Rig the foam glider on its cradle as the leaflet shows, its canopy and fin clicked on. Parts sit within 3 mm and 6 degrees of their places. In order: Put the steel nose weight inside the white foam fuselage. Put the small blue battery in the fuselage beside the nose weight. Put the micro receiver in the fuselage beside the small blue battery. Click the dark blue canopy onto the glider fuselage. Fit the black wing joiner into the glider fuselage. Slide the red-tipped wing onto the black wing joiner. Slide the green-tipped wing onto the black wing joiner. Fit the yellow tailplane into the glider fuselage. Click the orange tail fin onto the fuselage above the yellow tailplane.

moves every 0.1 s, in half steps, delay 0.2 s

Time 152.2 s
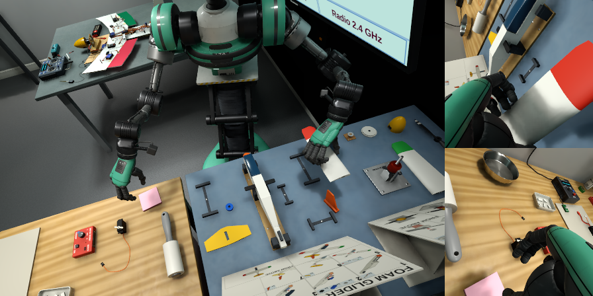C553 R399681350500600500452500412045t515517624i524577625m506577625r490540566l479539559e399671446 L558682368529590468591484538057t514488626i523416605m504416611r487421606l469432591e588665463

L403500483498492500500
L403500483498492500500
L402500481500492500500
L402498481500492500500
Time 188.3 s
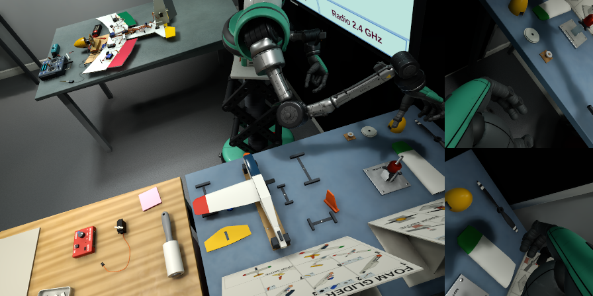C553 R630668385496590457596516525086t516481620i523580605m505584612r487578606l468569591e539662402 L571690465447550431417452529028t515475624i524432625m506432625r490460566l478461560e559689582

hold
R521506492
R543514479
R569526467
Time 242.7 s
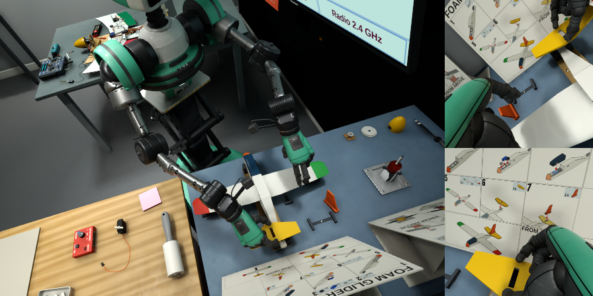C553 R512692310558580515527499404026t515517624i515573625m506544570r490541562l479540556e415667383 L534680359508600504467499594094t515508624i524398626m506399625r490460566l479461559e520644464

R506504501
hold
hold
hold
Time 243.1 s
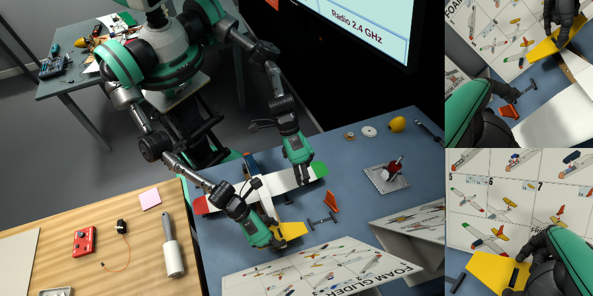C553 R515693310558580515527499404026t515517624i515573625m506544570r490541562l479540556e417666383 L534680359508600504467499594094t515508624i524398626m506399625r490460566l479461559e520644464

R500500498498500500500
R500500498494498501500
R500502498
hold
hold
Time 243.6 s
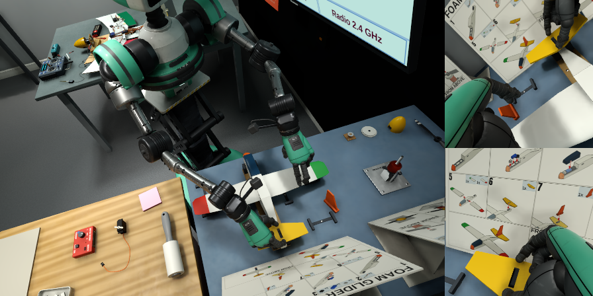C553 R515693310557581514528497404026t515517624i515573625m506544570r490541562l479540556e417666383 L534680359508600504467499594094t515508624i524398626m506399625r490460566l479461559e520644464

hold
R500502500
hold
R502502498
R501502496
R501502496
hold
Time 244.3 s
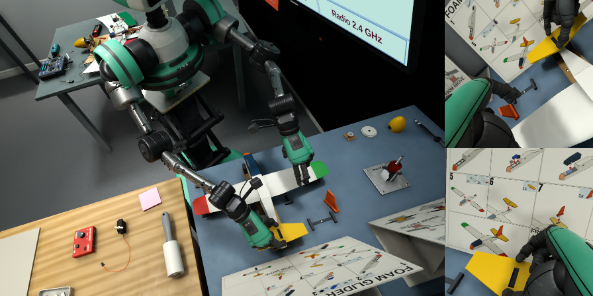C553 R515693309557581514528496404027t515517625i515573625m506544570r490541562l479540556e417665383 L534680359508600504467499594094t515508624i524398626m506399625r490460566l479461559e520644464

hold
hold
hold
hold
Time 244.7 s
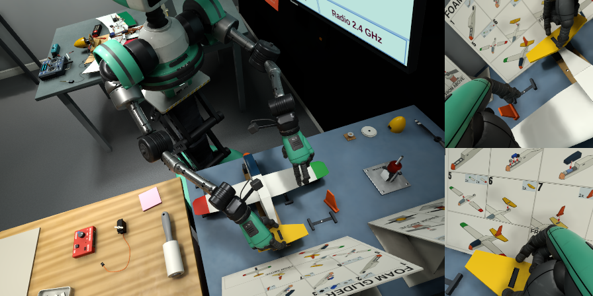C553 R515694309557581514528497404027t515517624i515573625m506544570r490541562l479540556e417665383 L534680358508600504467499594094t515508624i524398626m506399625r490460566l479461559e520644464

hold
R500496500
hold
hold
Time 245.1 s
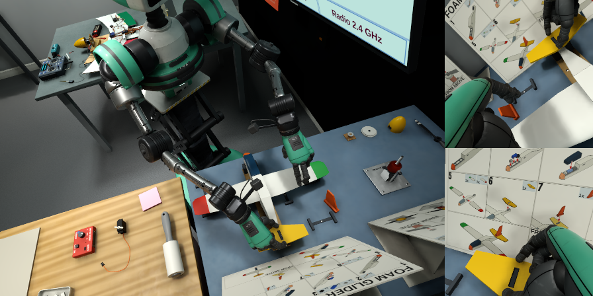C553 R515694309557581514528497404026t515517624i515573625m506544570r490541562l479540556e418665383 L534680359508600504467499594094t515508624i524398626m506399625r490460566l479461559e520644464

R500498500
hold
hold
Rt500500499i500500499
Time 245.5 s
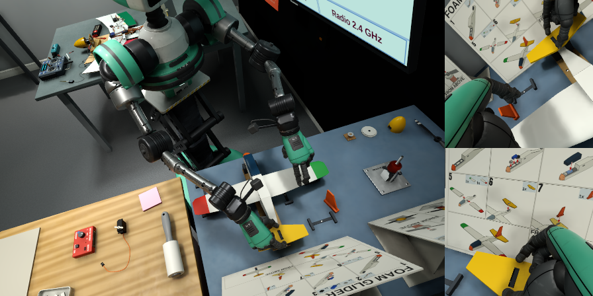C553 R515693309557581514528497404026t515517624i515573625m506544570r490541562l479540556e418665383 L534680359508600504467499594094t515508624i524398626m506399625r490460566l479461559e520644464

R500500500t500497500i500504500m500500502r500500502l500499501
Rt500493500i500509500m500499503l500499503
Rt500493500i500510500m500500504r500500502
Rt500495500i500507500r500500502
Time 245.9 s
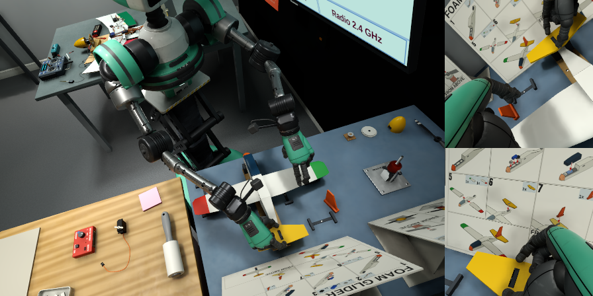C553 R515694309557581514528497404029t515516624i515575625m506544571r490541563l479540557e418665383 L534680359508600504467499594094t515508624i524398626m506399625r490460566l479461559e520644464

hold
hold
hold
hold
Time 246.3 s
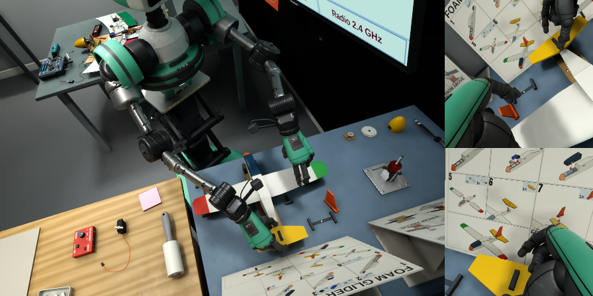C553 R515694309557581514528497404039t515510624i515584625m506544574r490541565l479539559e418665383 L534680359508600504467499594094t515508624i524398626m506399625r490460566l479461559e520644464

R502500498
hold
R502498498
hold
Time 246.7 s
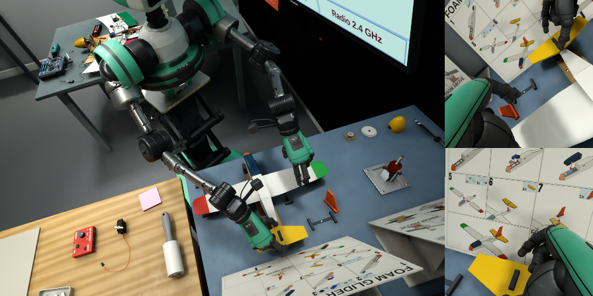C553 R515694308557581514528497404039t515510624i515584625m506544574r490541565l479539559e418664382 L534680359508600504467499594094t515508624i524398626m506399625r490460566l479461559e520644464

R500498498
R500500498
hold
hold
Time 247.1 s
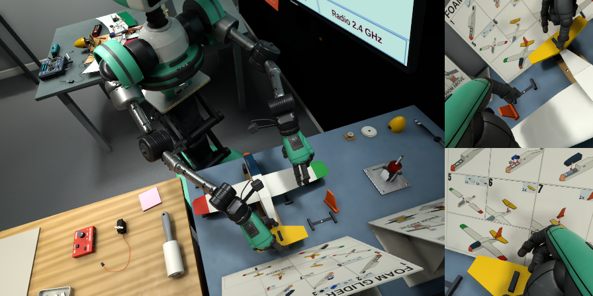C553 R515693308557581514528497404040t515510624i515584625m506544574r490541565l479539559e418664382 L534680359508600504467499594094t515508624i524398626m506399625r490460566l479461559e520644464

hold
R498476502 L510496516499502504500t500495500i500503500m500505500
R497454507 L521494534497504507500t500489500i500509500m500511500
R492434522498490498500 L535492552498506509500t500489500i500510500m500512500
R490436543496476499500 L541490561498508511500t500490500i500509499m500512500
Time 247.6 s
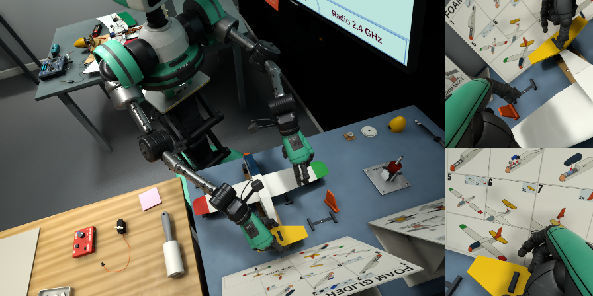C553 R515691308557581514528497404040t515510624i515584625m506544574r490541565l479539559e418664382 L535680360506600503468499595088t515504625i524401626m506402625r490460566l479461559e523645467

R482454563493460497500 L548488572497508513500t500489500i500509500m500512500e538508568
R479476576491450496500 L551488577497510515500t500489500i500510500m500512500e538506574
R476492583491444494500 L551488581497510515500t500490500i500511500m500512500e533504573
R479494584491444494500 L553486581497510517500t500491500i500511500m500511500
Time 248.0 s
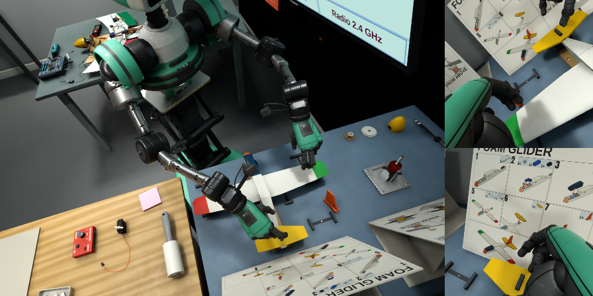C553 R513681318555581521545493411040t515510624i515584625m506544574r490541565l479539559e411668382 L543678373499600501473499596059t515490625i524414626m506418625r490460566l479461559e530647480

R479494584491444494500 L553486581495510517500t500491500i500511500m500505500
R479494584491444494500 L554488583495510517500t500497500i500506500m500503500
R481492584491442494500 L553488581497510515500t500496500i500504500
R481494584491444494500 L553488579497510515500t500496499i500503499m500503499
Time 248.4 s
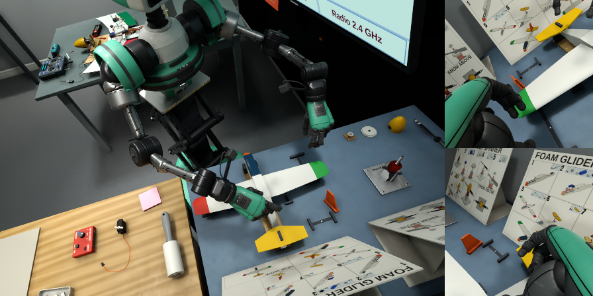C553 R509679335547581535574485434040t515510624i515584625m506544574r490541565l479539559e404672383 L554676389488599498480499598035t515479625i524428626m506429625r490460566l479461559e534648494

R482494581491446496500 L547490570497510513500t501483496i499510498m500509497r500499498l500499498
R483496575491450496500 L542490563498508511500t500499500i500501500m500499500r499500500l500500501
R486494560493460495500 L533492550498508509500i500498501m500497501r500500501l500500501
R489498545495470497500 L527494539500506508500i501495501r500500501
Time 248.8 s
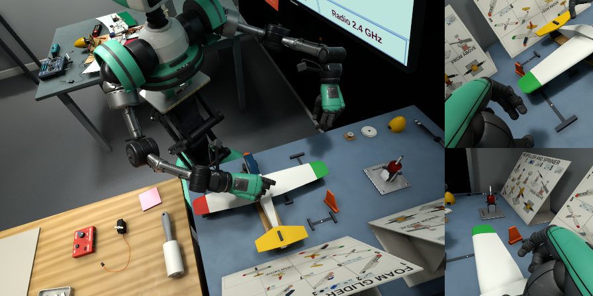C553 R505678352534583544592480467040t515510624i515584625m506544574r490541565l479539559e402673383 L563673404479598497487500599019t516469623i523435625m506435624r490459565l479461558e536647502

R493498526498482498500 L515496521
hold
L500500500500500500500
hold
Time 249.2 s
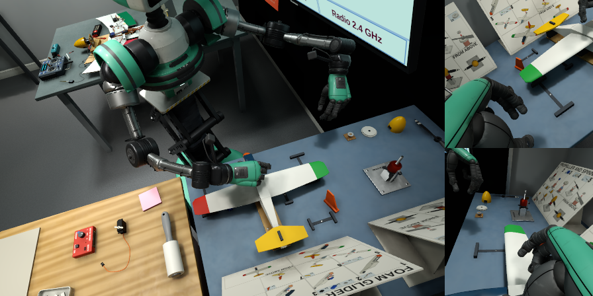C553 R503678360528584547596477485040t515510624i515584625m506544574r490541565l479539559e402673383 L568672411474597497490500599030t515476625i524431626m506431625r490460566l479461560e537647504

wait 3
R500500500
hold
hold
B501501498
B502505490
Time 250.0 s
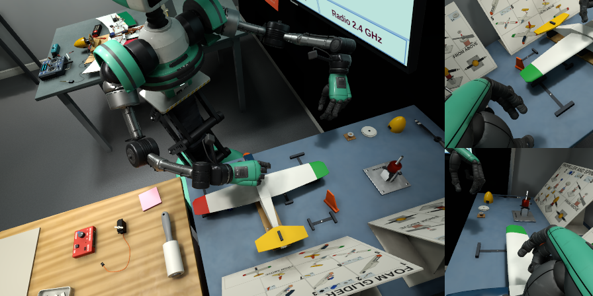C553 R503678360528584547596477485040t515510624i515584625m506544574r490541565l479539559e402673383 L568672411474597497490500599030t515476625i524431626m506431625r490460566l479461560e537647504

B504511479
B506517466
B508522455
B510527445
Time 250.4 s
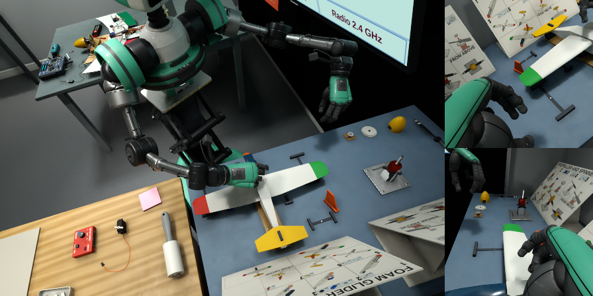C553 R500678357530584546595477480040t515510624i515584625m506544574r490541565l479539559e401673386 L567672405474597499495500600030t515476625i524431626m506431625r490460566l479461560e542647500

B512532436
B515535429
B516538423
R502502500 B517540418
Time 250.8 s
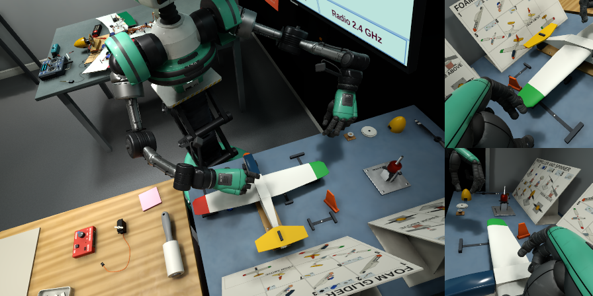C553 R491678351537584540590477464040t515510624i515584625m506544574r490541565l479539559e398673396 L565672386474597503512500599030t515476625i524431626m506431625r490460566l479461560e556647484

B517542415
B518542414
B518541415
B517540417
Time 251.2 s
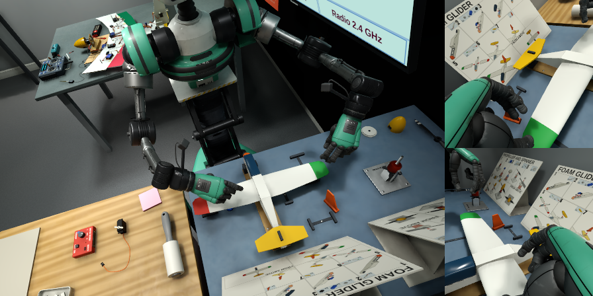C553 R477678345546584530580477444040t515510624i515584625m506544574r490541565l479539559e397673410 L558672361475597509535500594030t515476625i524431626m506431625r490460566l479461560e571647459

B516538421
B515536427
B513532435
B511528443
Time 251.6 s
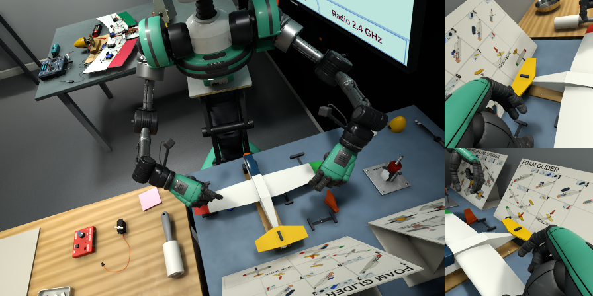C553 R463678341551584520565477428040t515510624i515584625m506544574r490541565l479539559e398673423 L545672339478596514555500584030t515476625i524431626m506431625r490460566l479461560e579647432

B509523453
B507518464
B504512476
B502506487
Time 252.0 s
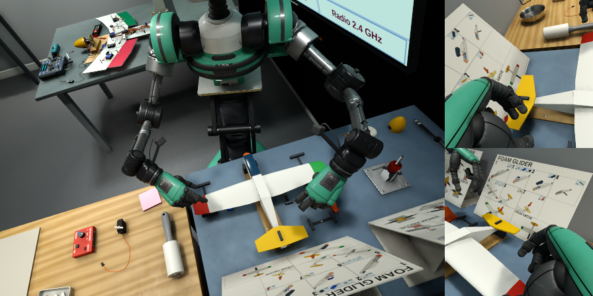C553 R453678341553584512555477419040t515510624i515584625m506544574r490541565l479539559e401673430 L535673328480596517566500576030t515476625i524431626m506431625r490460566l479461560e581647415

R498498502
hold
hold
hold
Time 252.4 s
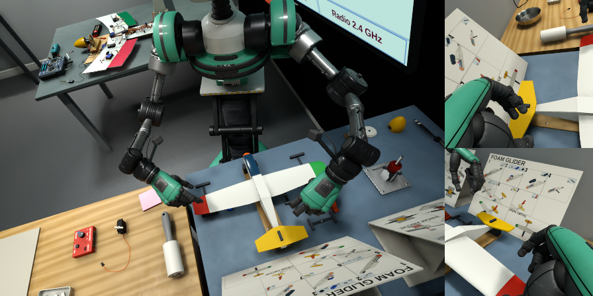C553 R452678341554584511553477418040t515510624i515584625m506544574r490541565l479539559e402673432 L532672326481597518567500574030t515476625i524431626m506431625r490460566l479461560e581647412

hold
L524512507500502500500
L548526515502508502500
L576542521505520505500
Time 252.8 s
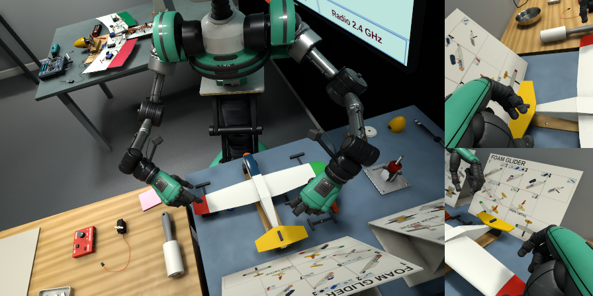C553 R452678341554584511553477418040t515510624i515584625m506544574r490541565l479539559e402673432 L534673326481597518568500574030t515476625i524431626m506431625r490460566l479461560e582647412

L591550524507530507500
L597556527508534509500
L593556526507534507500
L573548520505524505500
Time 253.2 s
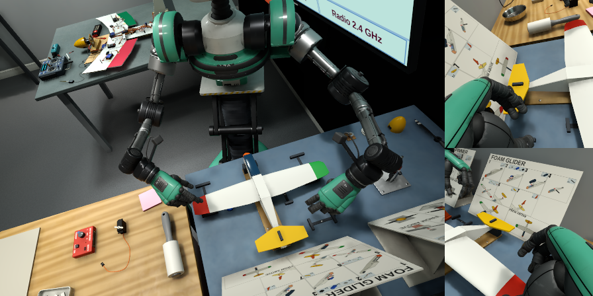C553 R452678341554584511553477418040t515510624i515584625m506544574r490541565l479539559e402673432 L551683331481595525579500561030t515476625i524431626m506431625r490460566l479461560e584648414

L552538516502514502500
L526522509
L511508504
hold
